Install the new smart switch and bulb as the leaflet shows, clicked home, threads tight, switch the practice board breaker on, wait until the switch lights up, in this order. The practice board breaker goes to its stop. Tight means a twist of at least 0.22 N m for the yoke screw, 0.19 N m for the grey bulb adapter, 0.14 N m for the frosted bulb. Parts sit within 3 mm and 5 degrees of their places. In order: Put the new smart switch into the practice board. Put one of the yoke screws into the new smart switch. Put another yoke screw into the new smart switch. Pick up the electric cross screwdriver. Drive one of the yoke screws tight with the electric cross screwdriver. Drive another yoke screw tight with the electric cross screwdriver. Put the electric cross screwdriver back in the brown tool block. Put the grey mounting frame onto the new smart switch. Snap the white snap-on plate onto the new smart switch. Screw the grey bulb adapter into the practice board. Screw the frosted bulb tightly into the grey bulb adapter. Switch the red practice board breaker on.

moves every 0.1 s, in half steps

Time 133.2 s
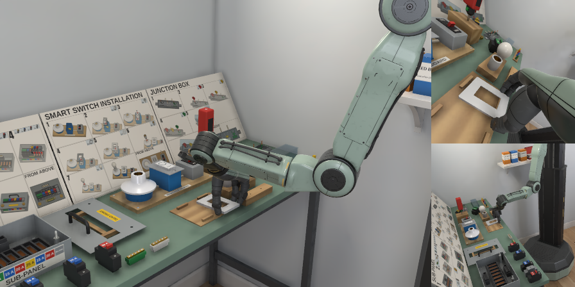C521 R508678581500600504567497574068t519513649i531599650m509600650r487549573e570623519

Rt501512499i499494500m499493499r500500498
R500502500t500504500i500498500m500498500r500499501
R500500500t500499500i500501500m500501500
R499500497
R496500494i500501500m500501500r500500501
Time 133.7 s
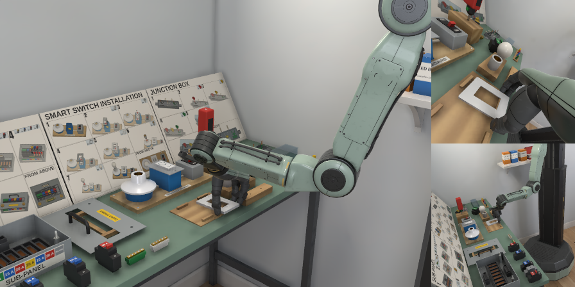C521 R508678581500600503567498575071t519511649i531601650m509601650r487548573e570623519

R496500494t500499500i500501500m500501500
R496502494t500498500i500503500m500503500
Rt500497500
R498504499t500498500
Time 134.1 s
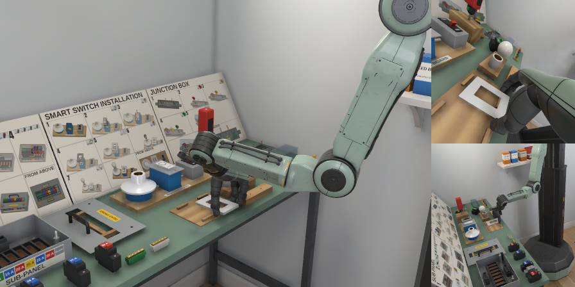C521 R507678580499600503567499575074t519510649i531603650m509604650r487548573e570623519

Rt500497500m499500500
R500504500m500499500
Rt500496500
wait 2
R499496497t501494500i500502500m500503500r500500501
R498486499t501493499r500500504
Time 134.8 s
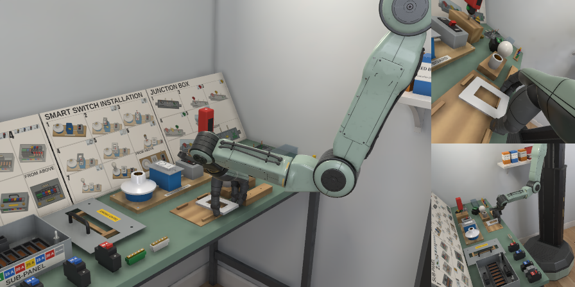C521 R508678580499600503567499575075t519510649i531604650m509603650r487548573e570623519

R491486507r500500505
R484492513t500494499
R480498515t500496500r500500503
R482504516t500502500
